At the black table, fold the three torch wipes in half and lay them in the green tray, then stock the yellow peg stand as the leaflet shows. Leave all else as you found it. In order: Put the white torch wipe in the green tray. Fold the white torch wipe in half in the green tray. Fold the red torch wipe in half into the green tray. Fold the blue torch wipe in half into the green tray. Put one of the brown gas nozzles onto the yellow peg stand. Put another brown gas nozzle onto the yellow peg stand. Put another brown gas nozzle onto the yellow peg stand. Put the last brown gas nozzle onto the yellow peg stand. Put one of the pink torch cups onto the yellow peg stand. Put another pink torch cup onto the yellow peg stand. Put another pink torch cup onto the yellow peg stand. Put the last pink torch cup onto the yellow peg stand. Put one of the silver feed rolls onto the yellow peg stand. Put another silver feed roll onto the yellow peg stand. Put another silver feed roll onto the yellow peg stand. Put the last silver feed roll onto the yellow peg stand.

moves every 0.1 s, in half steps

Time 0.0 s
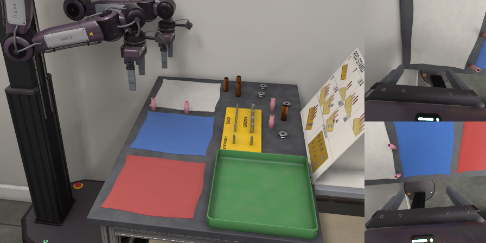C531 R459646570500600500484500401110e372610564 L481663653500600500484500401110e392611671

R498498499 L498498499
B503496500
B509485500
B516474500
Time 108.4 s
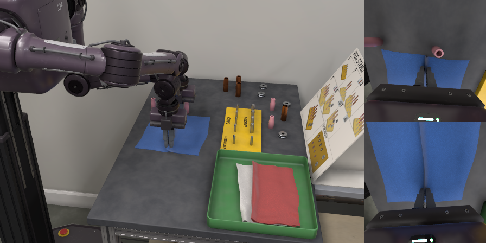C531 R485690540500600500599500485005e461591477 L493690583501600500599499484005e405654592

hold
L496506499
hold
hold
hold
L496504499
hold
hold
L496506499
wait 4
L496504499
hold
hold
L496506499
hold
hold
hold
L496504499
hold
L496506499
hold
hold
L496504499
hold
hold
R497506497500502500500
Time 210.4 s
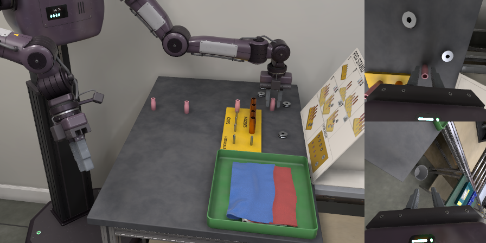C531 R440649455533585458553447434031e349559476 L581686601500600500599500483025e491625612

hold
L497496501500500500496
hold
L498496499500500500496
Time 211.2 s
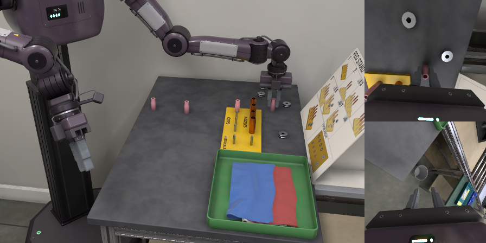C531 R440649455533585458553447434031e349559476 L581686601500600500599500483017e491625612

hold
hold
L496488501
L496478501
L498468499
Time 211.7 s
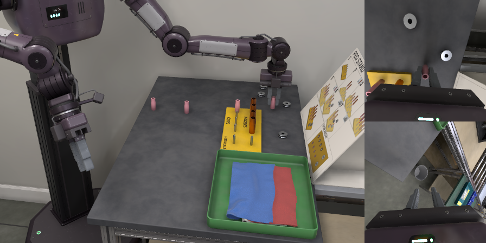C531 R440649455533585458553447434031e349559476 L581683601500600500599500483017e490625613

L497460501
L499456502
L497456501
L497458501
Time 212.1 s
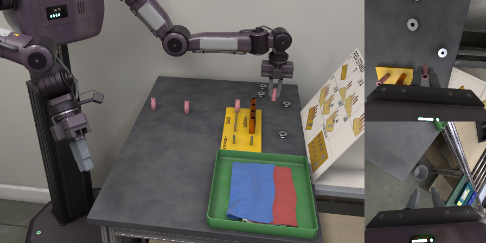C531 R440649455533585458553447434031e349559476 L581674601500600500599500483017e491625613

L497464501
L497470501
L496476501
L491482497
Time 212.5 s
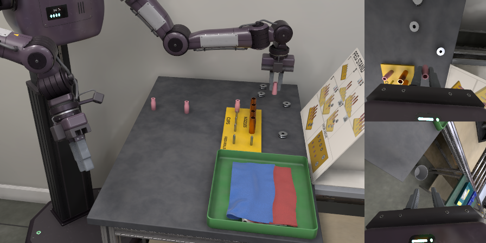C531 R440649455533585458553447434031e349559476 L581669601500600500599500483017e491625614

L480488491
L461490480
L442490471
L424492463
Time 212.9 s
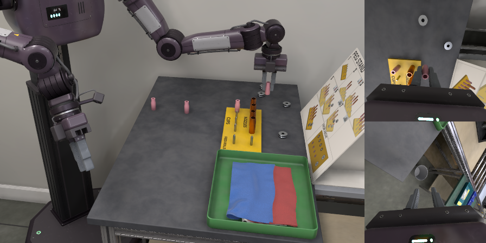C531 R440649455533585458553447434031e349559476 L571667596501600500599499483017e486629614

L415494457499500502500
L412494454e442532496
L414494455
L423496460
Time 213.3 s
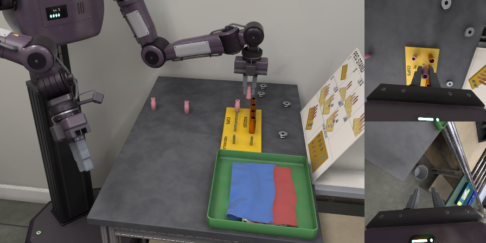C531 R440649455533585458553447434031e349559476 L553666586500600500598500483017e472637615

L435496467
L455498478
L475500487
L489504494
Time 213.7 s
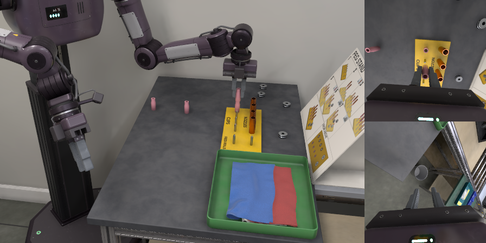C531 R440649455533585458553447434031e349559476 L545666582500600500599500483017e466639616

L497506501
L499510502
L499514502
L497516501
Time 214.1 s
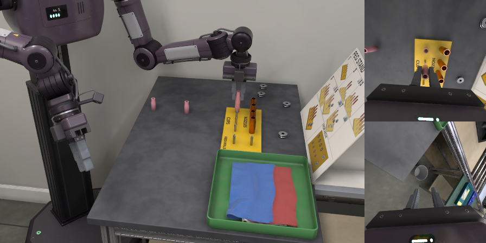C531 R440649455533585458553447434031e349559476 L545669582500600500599500483017e465639616

L497520501
L499522502
L499520502
L497516501
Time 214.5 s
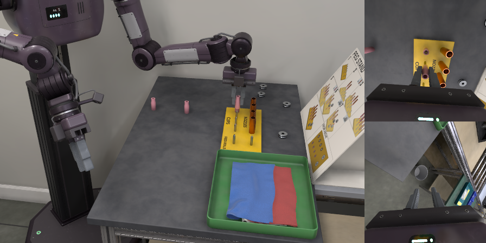C531 R440649455533585458553447434031e349559476 L545674582500600500599500483017e464640616

L497512501
L497506501
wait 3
L499498502
hold
L499502502
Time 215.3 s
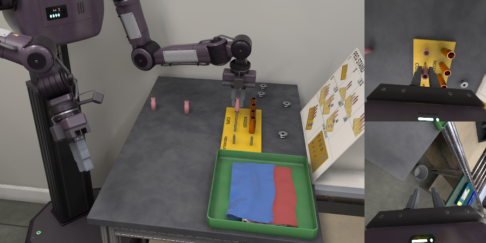C531 R440649455533585458553447434031e349559476 L545675582500600500599500483017e463640616

L499506502
L497508501
L497508501
L497510501
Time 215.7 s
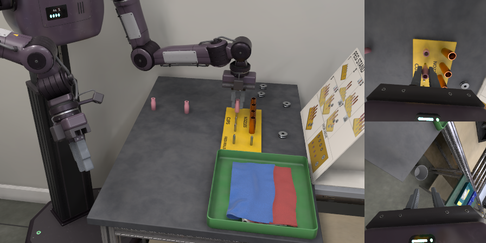C531 R440649455533585458553447434031e349559476 L545677582500600500599500483017e463640616

L497510501
L499508502
L499508502
L498508499
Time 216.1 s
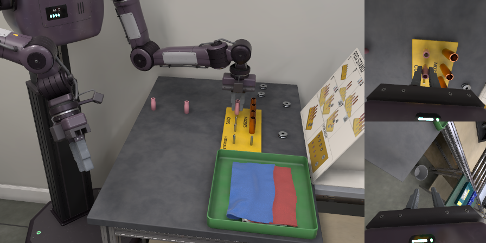C531 R440649455533585458553447434031e349559476 L545679582500600500599500483017e462640615

L498508499
L497508501
L499508502
L499510502
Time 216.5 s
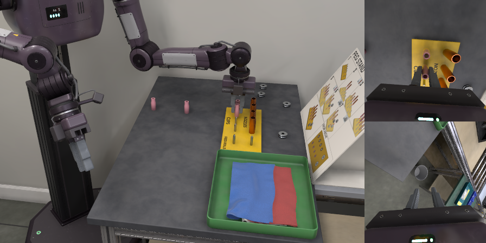C531 R440649455533585458553447434031e349559476 L545682582500600500599500483017e462640615

L497510501
L497506501
hold
hold
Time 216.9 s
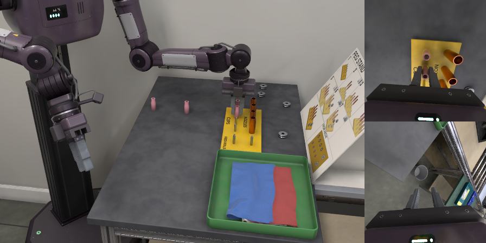C531 R440649455533585458553447434031e349559476 L545683582500600500599500483017e462640615

L498500499500500500516
hold
hold
L499500502
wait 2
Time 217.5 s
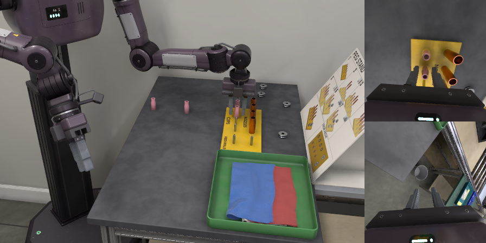C531 R440649455533585458553447434031e349559476 L545683582500600500599500483033e462640615

L497494501
L497488501
L497478501
L499470502
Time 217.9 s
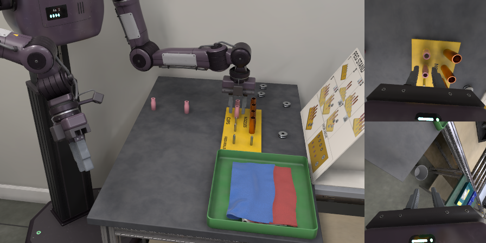C531 R440649455533585458553447434031e349559476 L545681582500600500599500483033e462640615

L499464502
L499462502
L499468502
L499476502
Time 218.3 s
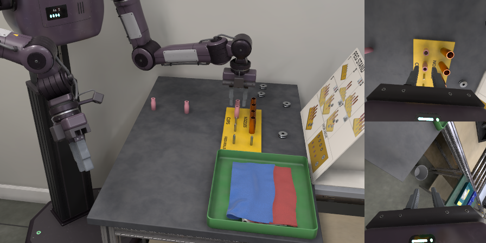C531 R440649455533585458553447434031e349559476 L545674582500600500599500483033e464640616

L497486501
L497494501
hold
hold
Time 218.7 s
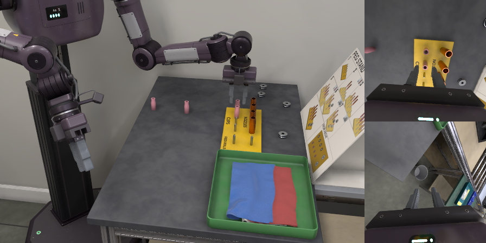C531 R440649455533585458553447434031e349559476 L545672582500600500599500483033e464640616

L478498509
L454498516
L433500523
L418500528
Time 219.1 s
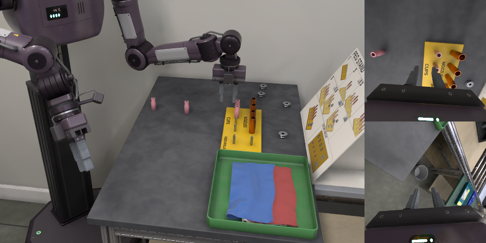C531 R440649455533585458553447434031e349559476 L534672585500600500599500483033e457641620

L409500529
L409500529
L413502529e423496538
L420504527e427492533
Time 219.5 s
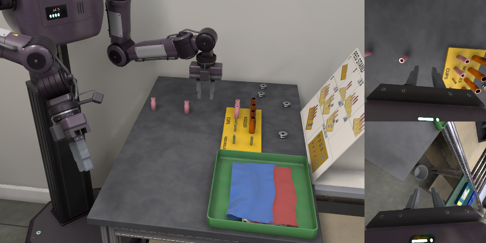C531 R440649455533585458553447434031e349559476 L515672592500600500599500483033e439642630

L430504524e436488532
L440504521e447486530
L452506517e457486525
L463506514e465488520
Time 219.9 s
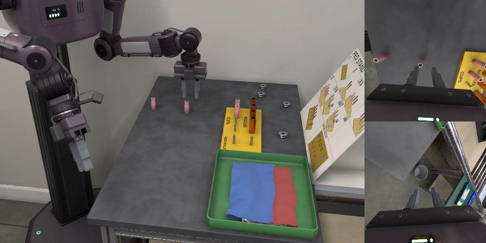C531 R440649455533585458553447434031e349559476 L502674596500600500599500483033e426639637

L475506510e477492511
L485508505e487496506
L493512502e495500502
L497518501e496500499
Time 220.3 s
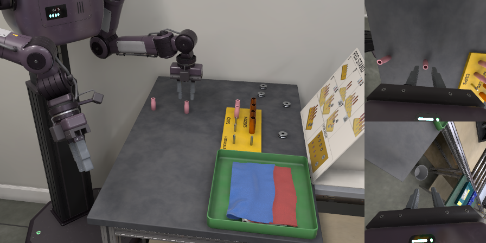C531 R440649455533585458553447434031e349559476 L500676596500600500599500483033e422637638

L499524502e495500496
L499528502e496500494
L501530503e496500494
L501532503e496500494
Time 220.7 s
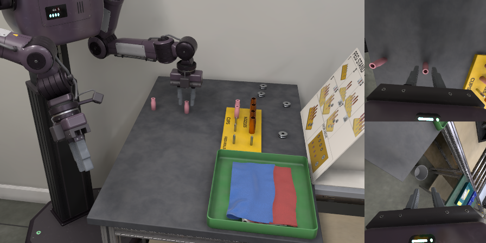C531 R440649455533585458553447434031e349559476 L500682596500600500599500483033e420637637

L499526502501502498500e496502494
L499518502e497502497
L499510502500500500500
L499502502
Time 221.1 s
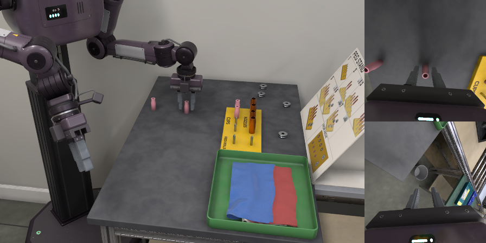C531 R440649455533585458553447434031e349559476 L500686596500600500598500482033e419637636

hold
L499498502500500500496
hold
hold
hold
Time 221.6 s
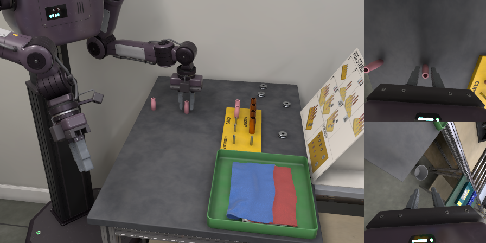C531 R440649455533585458553447434031e349559476 L500686596500600500598500482029e419637636

L499500502500500500496
hold
L499500502500500500496
hold
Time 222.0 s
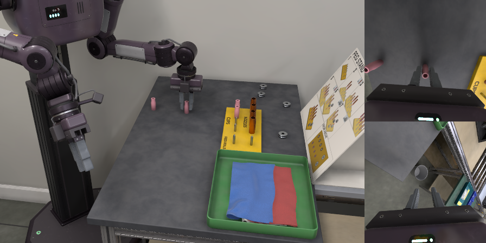C531 R440649455533585458553447434031e349559476 L500686596500600500598500482021e419637636

L499498502500500500496
hold
L497500501498500499496
hold
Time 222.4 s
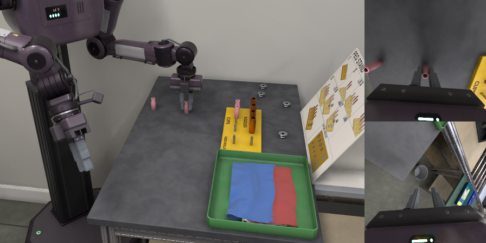C531 R440649455533585458553447434031e349559476 L500686596500600500598500482017e419637636

hold
hold
L499488502
L499476502
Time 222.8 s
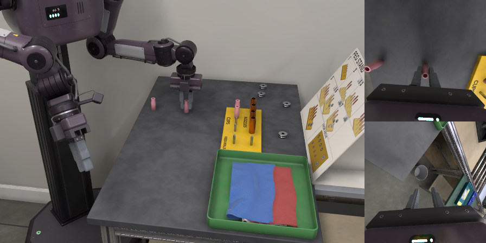C531 R440649455533585458553447434031e349559476 L500684596500600500598500482017e419637636

L499464502
L499458502
L499458502
L499462502
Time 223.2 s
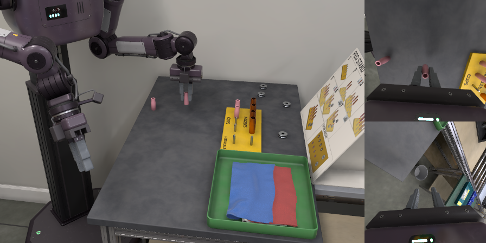C531 R440649455533585458553447434031e349559476 L500676596500600500598500482017e421637638

L504474499
L513488494
L529494483
L551494471
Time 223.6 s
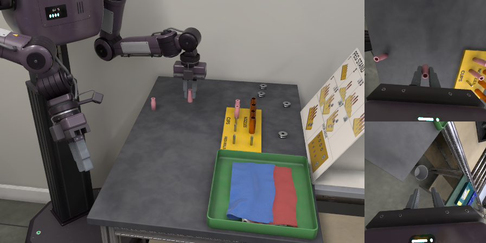C531 R440649455533585458553447434031e349559476 L504673593500600500598500482017e426639637

L570496459
L581496450
L587496446
L591496447
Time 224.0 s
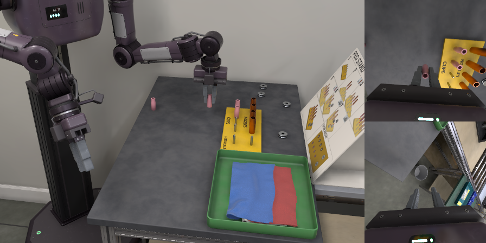C531 R440649455533585458553447434031e349559476 L523672582499600500598501482017e445642627

L588496449
L581496450
L568496458
L552498467
